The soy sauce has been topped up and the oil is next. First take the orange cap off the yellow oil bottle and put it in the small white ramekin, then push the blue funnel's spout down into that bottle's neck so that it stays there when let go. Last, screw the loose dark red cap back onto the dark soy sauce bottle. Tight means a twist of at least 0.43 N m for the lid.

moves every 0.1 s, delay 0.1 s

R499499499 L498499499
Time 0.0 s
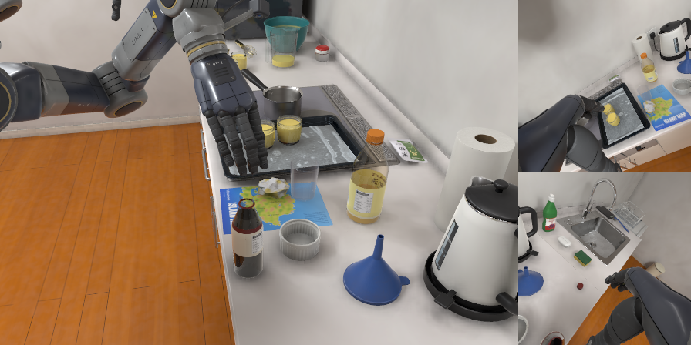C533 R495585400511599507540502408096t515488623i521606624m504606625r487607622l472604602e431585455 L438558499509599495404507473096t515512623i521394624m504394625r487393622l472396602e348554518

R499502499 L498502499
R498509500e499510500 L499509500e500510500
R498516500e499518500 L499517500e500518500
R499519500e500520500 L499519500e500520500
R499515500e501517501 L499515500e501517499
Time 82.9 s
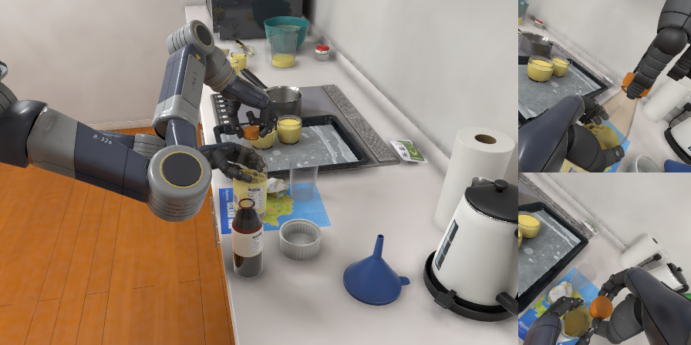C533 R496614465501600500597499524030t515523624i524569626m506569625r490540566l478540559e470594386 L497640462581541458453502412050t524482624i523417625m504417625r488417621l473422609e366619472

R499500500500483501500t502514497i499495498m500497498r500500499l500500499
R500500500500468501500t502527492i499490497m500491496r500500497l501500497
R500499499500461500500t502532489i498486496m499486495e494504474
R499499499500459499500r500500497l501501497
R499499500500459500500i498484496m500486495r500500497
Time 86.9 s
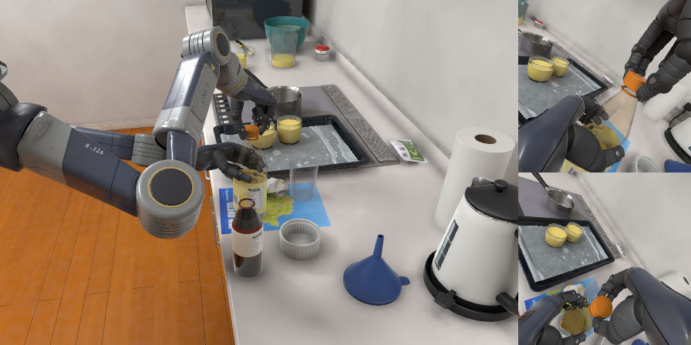C533 R496614465500600499563501578027t515526624i524569625m505567624r490540559l479540553e468595374 L497640462581541458453503412050t525482624i523417625m504417625r488417621l473422610e366619472

R499498501500459500500t502527491l500501498
R499498500500460500500r500501499
R499498500501460500500
R499498500501459500500
R499497500500459500500r499501499e509484523
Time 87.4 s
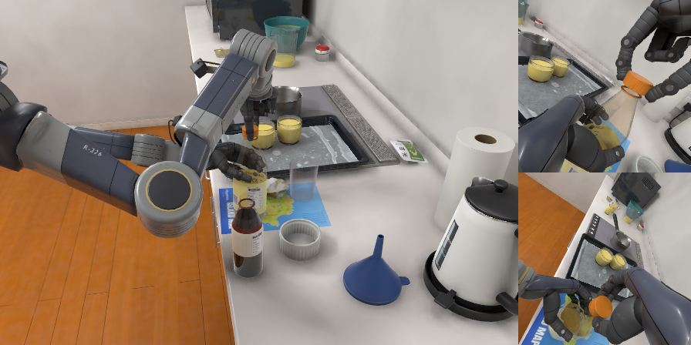C533 R496613465500600500491500600027t515526624i524568625m506567624r490541557l478541551e469593379 L496640462581541458453503412050t525482624i523417625m504417625r488417621l473422610e365619472

R499497500500462499500
R499496500500476499500
R499497500500492500500
R500496499
R500496499
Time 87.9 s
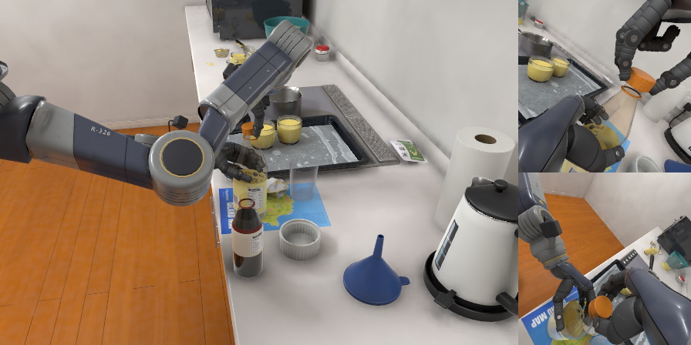C533 R496612465500600500449500586027t514526624i524568625m507567624r490542556l478541551e472588386 L496640462581541458453503412050t525482624i523417625m504417625r488417621l473422610e366619472

hold
R499499500
Ll501502500
hold
hold
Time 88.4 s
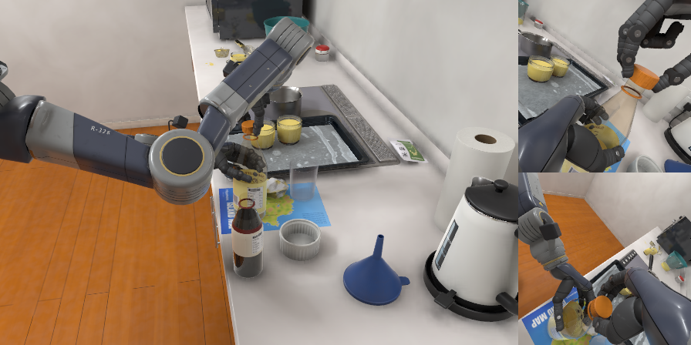C533 R496611465500600500449500586027t514526624i524568625m507567624r490542556l478541551e472587387 L496640462581541458453503412050t525482624i523417625m504417625r488417621l473422609e366619472

hold
R499494500 L497510500
R500488499 L497507500
R505484493502501501500 L497503500
R511484484504503502500 L497499500t498459485i498525495m500514497r500506500l500501500
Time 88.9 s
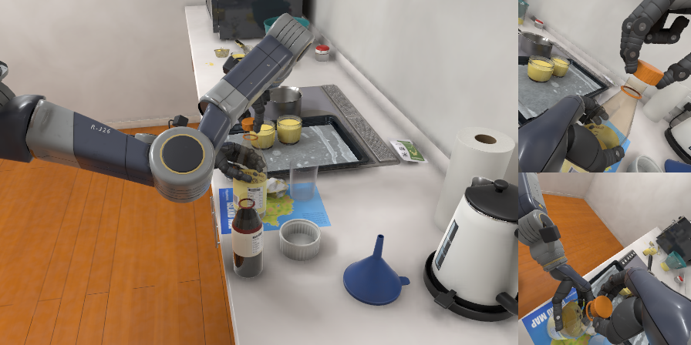C533 R497607464500600500449500586027t514526624i524568625m507567624r490542556l478541551e472585386 L496640462581542458453502412050t524482624i522417625m504417625r488417621l473422609e365619472

R521491470507505503500e498500481 L497497499t499485497i499509499m500505499r500502500
R528501459509507504500e497504476 L498496499t501501500i501499500m500499500r501499500l500499500
R530512457508507504500 L498496499t501501500i501498500m501498500r501498500l501497500
R527521462506506503500 Lt501501499i501497500m501497500r501497500
R521528471502505501500 L498497501t501501499i500496500m500496500r500496500l501496500
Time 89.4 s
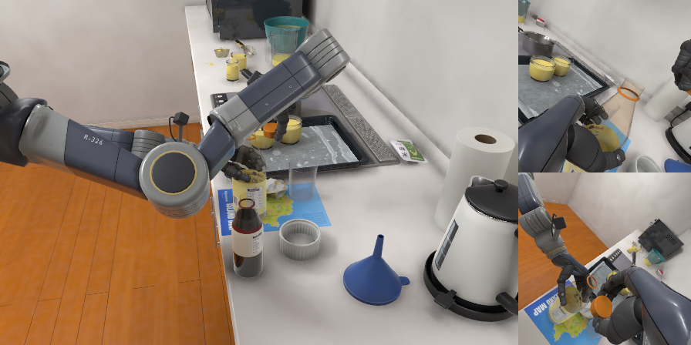C533 R511608446494599514459485590027t514526624i524568625m507567624r490542556l478541551e470589375 L496639462580542458454500411058t524487624i523415625m504414625r488415621l473420609e365619473

R515535479499504500500 Lt497514499i499488500m500488500r500488500l500492500
R511538484497502499500 Lt493523499i499483500m500481500r500479499l500486497
R509540486495502498500e497507499 Lt491528497m500484500r500485500l499484494
R508541487495502498500e497507500 Lt492521495i499493499r500492500
R508539487496502498500e498508503 Lt496506498
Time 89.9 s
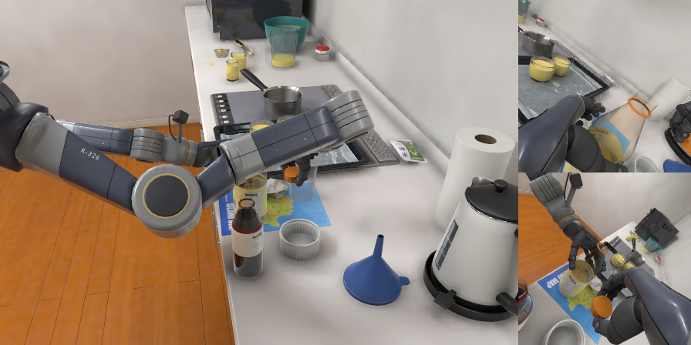C533 R519626437495599512464487593027t514526624i524568625m507567624r490542556l478541551e468594374 L496638462580542458454500411096t518510623i522396625m504396626r488395621l473406608e365619473

R507532490497501498500e499506505 Lt500495502i499500500m500502500r500501500l499493497
R505523492497501498500 L498499500t501491504
R501512496
hold
hold
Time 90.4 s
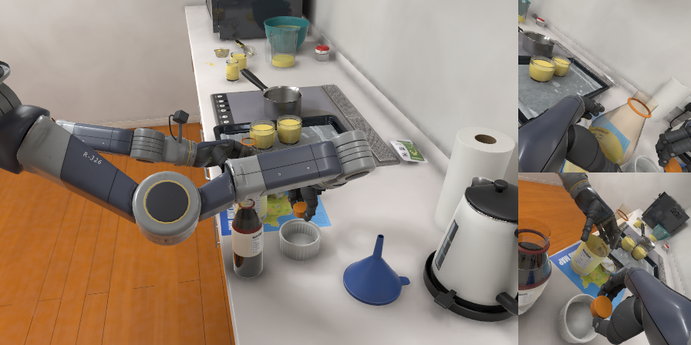C533 R523642431497600506466493594027t514526624i524568625m507567624r490542556l478541551e467597374 L496638462580542458454500411096t515511623i521396625m504396625r488395622l473399604e365619473

Rt504527491m499488496r500501500
hold
L498499500
hold
Rt503520494i498489497m500492497r500501499
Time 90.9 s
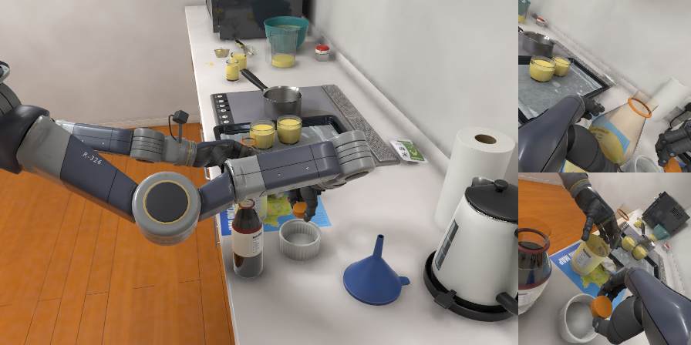C533 R523642431498600506466493594027t514526624i524568625m506567625r490543556l478541551e467597374 L496638462580542458454500411096t515511623i521396625m504396625r488395622l472398604e365619473

Rt503518495
hold
R498498499
L498500500
hold
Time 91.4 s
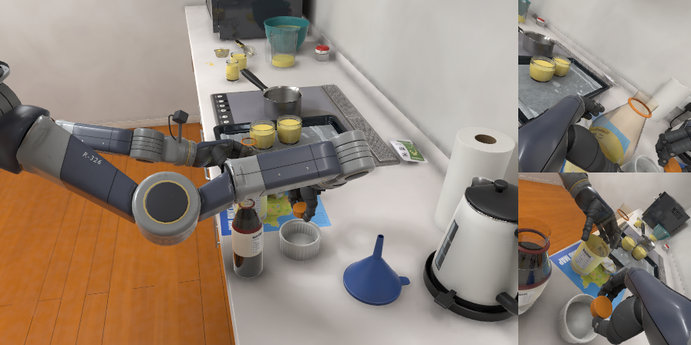C533 R523642431498600506466493594028t515525624i524568625m506567625r490544556l478541551e467597374 L496638462580542458454500411096t515511623i521396625m504396625r488395622l472398604e365619473

hold
hold
R498503500 L496498500t500502500i500498500m500498500r500498500l499497498
R497508500 L493497499
R497513500 L489495500e494503507
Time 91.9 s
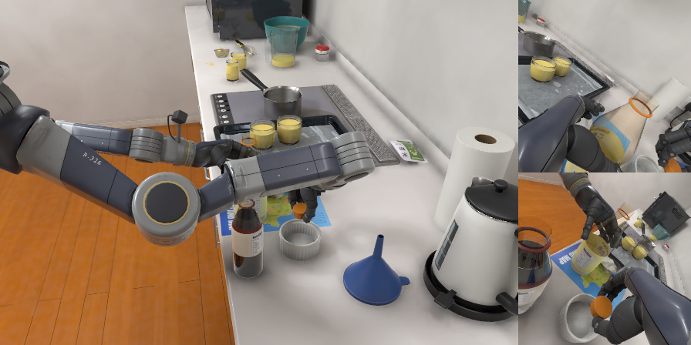C533 R523643431498600506466493594028t515525624i524568625m506567625r490544556l478541551e467597374 L495638462580542458454500411096t514512623i521396625m504395625r488394621l472398604e365619473

R498516500 L485493503e490504511
R498517500 L481490507
R498517500 L478489509
R498517499 L476488510
R498517499 L477488509
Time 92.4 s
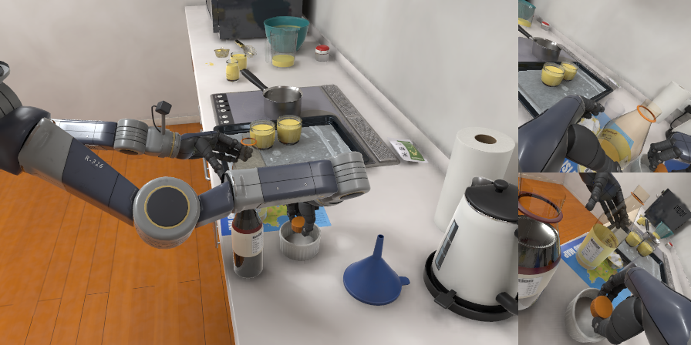C533 R523654431498600506466493594028t515525624i524568625m506567625r490544556l478541551e466601377 L485633466580542458454500411096t514512623i521396625m504394625r488393621l472399604e355624480

R498514500t501519495m500493498 L481490508
R498510500 L486493506
L492496503
hold
R499499500
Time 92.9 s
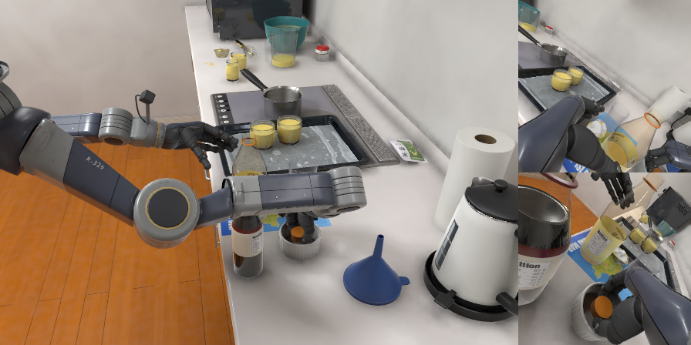C533 R523659431498600506466493594028t514525624i524568625m506567625r490544556l478541551e465602378 L479630469580542458454500411096t514512623i521396625m504394625r488393621l472399604e350627482

L499499500
hold
R498499500
hold
Rt502516496i499491498m500494498
Rt501507498i499496499m500497499
Rt500499500i500501500m500501500
Rt500498500i500502500m500502500
Rt500497500i500503500m500504500
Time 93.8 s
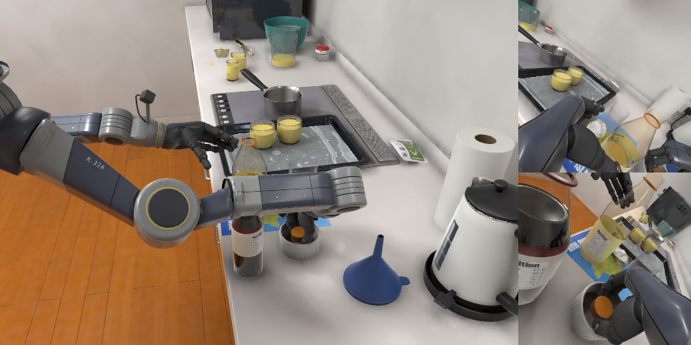C533 R523659431498600506466493594029t514524624i524569625m506568625r490544556l478541551e465602378 L479630469580542458454500411096t514512623i521396625m504394625r488393621l472399604e350627482

Rt500497500i500503500
Rt500496500m500505500
hold
Rt500495500m500506501
Rt500494500
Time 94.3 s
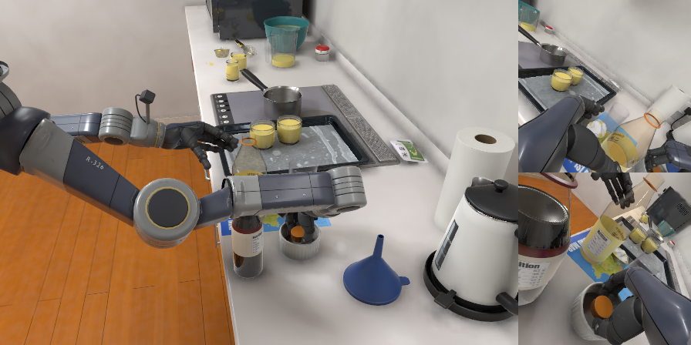C533 R523659431498600506466493594031t514524623i524573625m506568624r490544556l478541551e465602378 L479630469580542458454500411096t514512623i521396625m504394625r488393621l472399604e350627482

Rt500493501m500507502
Rt500492501
Rt500492501m500508502
R499500500t500492501m500508501 L495491502499500500500
R499500500500500500500t500491501 L490480505497499499500
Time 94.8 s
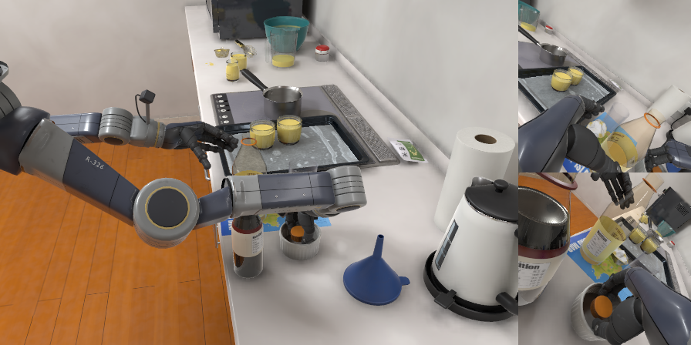C533 R523659431498600506466493594033t514523624i524573625m506569625r490544556l478541551e465602378 L479630469580542458454500411096t514512623i521396625m504394625r488393621l472399604e350627482

R499493500m499508501 L485468507496499498500e495497511
R499483499 L481459509494498498500e495495514
R498472499t499494500m500502501 L479453507493498498500
R498463499t500499500m500497500r500500501 L479452502492498497500
R501460497501503501500t500504500m501496499r500499502l501498503e505484492 L480452498490497496500
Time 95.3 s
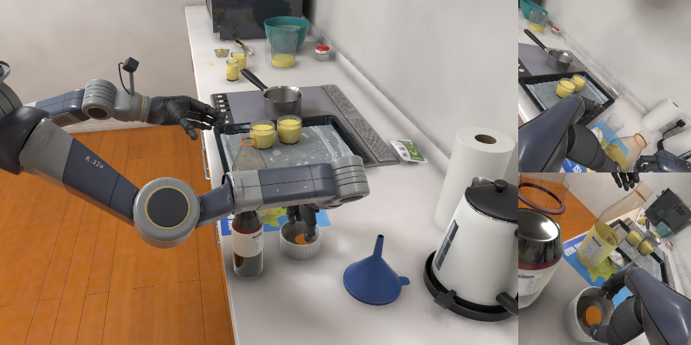C533 R523650431498600506466493594046t514514624i524573625m506577626r490544556l478541551e466600375 L470609473583535456456492410096t514512623i521396625m504394625r488393621l472399604e347625487

R505460494502507503500t501506500r500498506l500498505 L481453494488497496500
R511467489503514506500r500498507l500499504 L482453490487497496500e511492502
R518474483505521509500r500499504l500500502 L483454489486496495500e514490501
R521480480505525510500r500500502l501500502 L483454489486496495500e516488499
R521483480505525510500r500500502 L483454488486497496500e519486498
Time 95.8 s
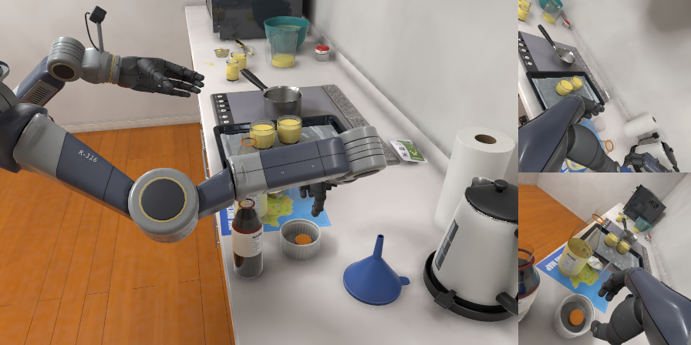C533 R530632426490599514493485599038t515520624i524573625m507574625r490541563l478540556e468592371 L460582469588517456461473412096t514512623i521396625m504394625r488393621l472399604e353621488

R520487481505525509500l500500502 L485460490488497496500e518487498
R518489482505525509500r500500502l500500502 L488470493492498497500
R517491483505525509500r500499501 L493482496495499498500
R516493484505525509500r500499501 L497493498
R515496484505525510500l500500501
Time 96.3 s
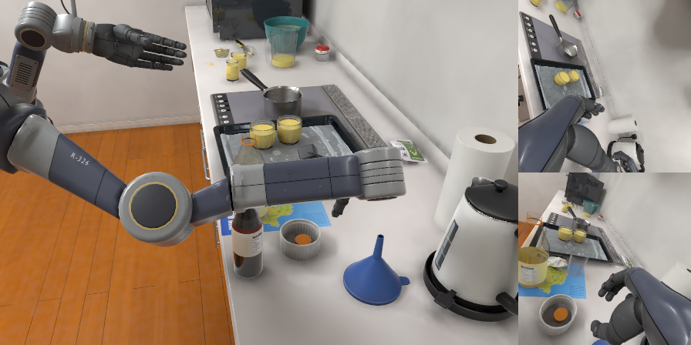C533 R541626416482594530543480588038t515520624i524573625m507574625r490541565l479539559e466592365 L455566465591505458463460416096t515512623i521396625m504394625r488393621l472399604e360616487

R514498485505525510500
R513500485505525509500
R513500486505525509500e492506488 L498500500
R512501486505525510500
R512502486504525510500
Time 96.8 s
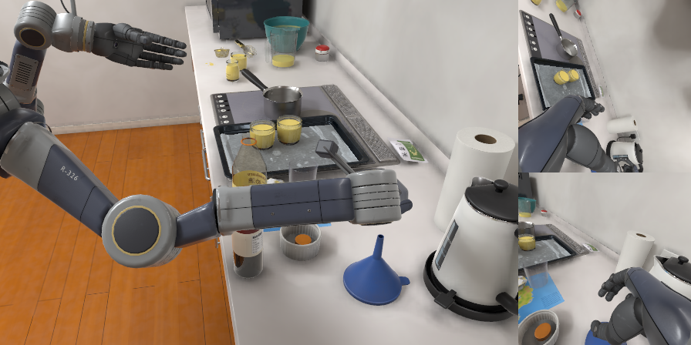C533 R549625409483587546579484560038t515520624i524573625m507574625r490540566l478539559e462596360 L455566465591505458463461416096t515512623i521396625m504394625r488393621l472399604e360616487

R512502487504525509500
R512501488505525509500
R509501489505521508500
R506500491503516506500
R503500494502510503500
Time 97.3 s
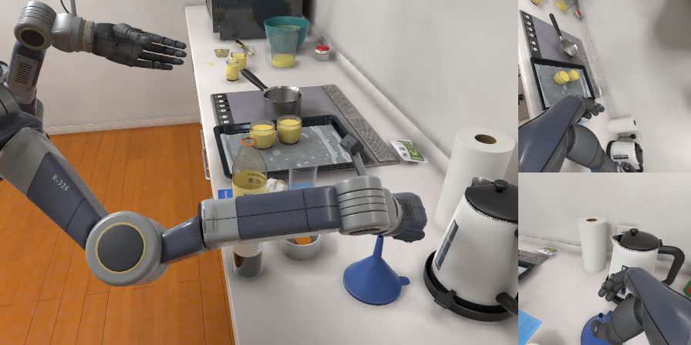C533 R557626403493579560599498514038t515520624i524573625m507574625r490540566l478539559e458599355 L455566465591505458463461416096t515512623i521396625m504394625r488393621l472399604e359616487

hold
hold
hold
hold
Li501498500r500505501l500497499
R499498500 Li502498500r500528499l501512504
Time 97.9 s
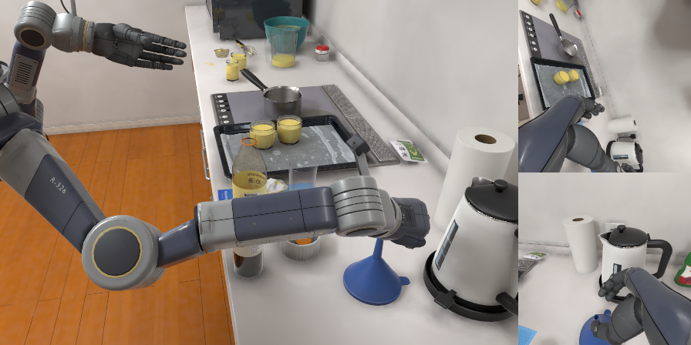C533 R558627402495579562600500508038t515520624i524573625m507574625r490540566l478539559e458600355 L455566465591505458463461416096t514512623i521395625m504394625r488394622l472398604e360616487

Li503499500m501500500r501560478l504543501
Lm502500500r502558452l507562477
R498499500 Lr502533452l505546455
Lr501508471l503519460
Ll500500480
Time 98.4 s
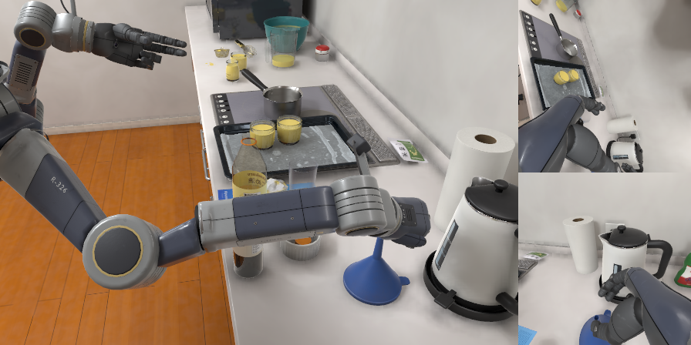C533 R558626402495579562600499509038t515520624i524573625m507574625r490540566l478539559e458599355 L455566465591505458463461416096t515512623i524394624m506394625r490460572l479462567e360616487

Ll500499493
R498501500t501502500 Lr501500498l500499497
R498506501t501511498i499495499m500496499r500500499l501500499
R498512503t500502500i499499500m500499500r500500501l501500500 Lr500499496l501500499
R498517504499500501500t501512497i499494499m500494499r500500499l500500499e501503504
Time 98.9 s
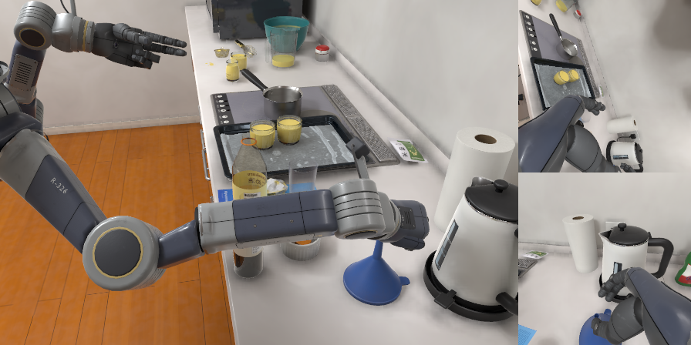C533 R558630402495579562600499509029t515526624i523570625m507571624r490540565l479539559e457601356 L455566465591505458463461416096t515512623i524394624m506394625r490460568l479461561e360616487

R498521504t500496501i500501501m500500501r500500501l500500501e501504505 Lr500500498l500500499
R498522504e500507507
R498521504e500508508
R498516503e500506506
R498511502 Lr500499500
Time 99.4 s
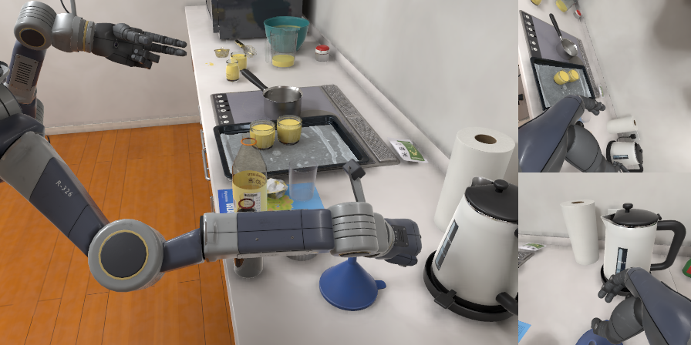C533 R558642405494579561600501509033t515523624i523571626m507571625r490540566l479539560e457604359 L455566465591505458463461416096t515512623i524394624m506394625r490460566l478461560e360616487

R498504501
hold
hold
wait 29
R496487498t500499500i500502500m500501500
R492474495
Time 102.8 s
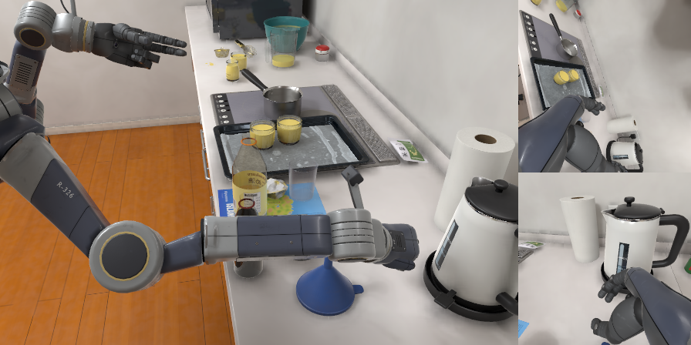C533 R557642405494579561600501509033t515523624i523571626m507571625r490540566l479539560e457605358 L455566465591505458463461416096t515512623i524394624m506394625r490459566l478461560e360616487

R484465492500498500500t500499500
R474464489500496500500
R463476488500494499500e479504476
R455492488500492500500i500499500m500499500e473511478
R460504491501492500500e476515486
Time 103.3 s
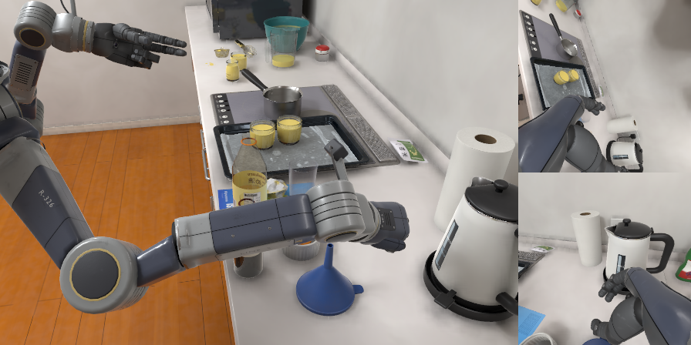C533 R544628399491580560599500515035t515522624i523573626m507572625r490540566l479539560e447606346 L455566465591505458463461416096t515512623i524394624m506394625r490459566l478461560e360616487

R470513495501493500500
R483518500t500501500
R494520502
R498520502
R498519502
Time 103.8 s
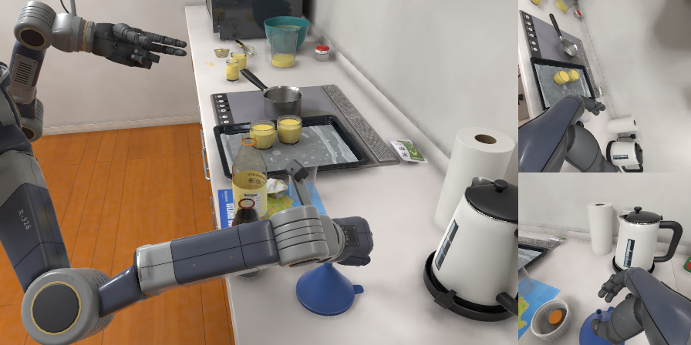C533 R534635398487579560598499522034t515522624i523572626m507571625r490540566l479539560e440612345 L455566465591505458463461416096t515512623i524394624m506394625r490459566l478461560e360616487

R498516501
R498511501
R498505501
hold
hold
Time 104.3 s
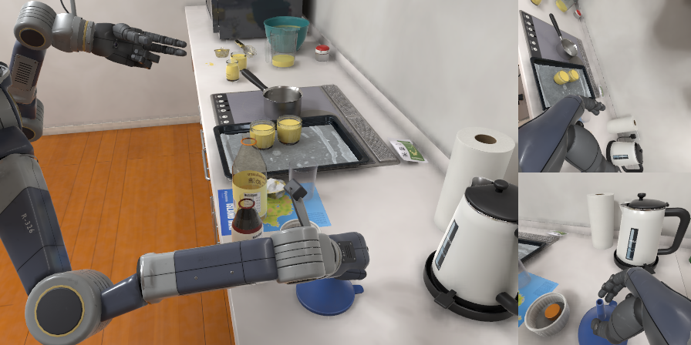C533 R533643399487579560597500522034t515523624i523572626m507571625r490540566l479539560e439616348 L455566465591505458463461416096t515512623i524394624m506394625r490459566l478461560e360616487

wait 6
Rt500505500i500494500m500495500
hold
Rt500505500i500494500m500495500
Rt500504500i500494500m500495500
Rt500504500i500494500m500495500
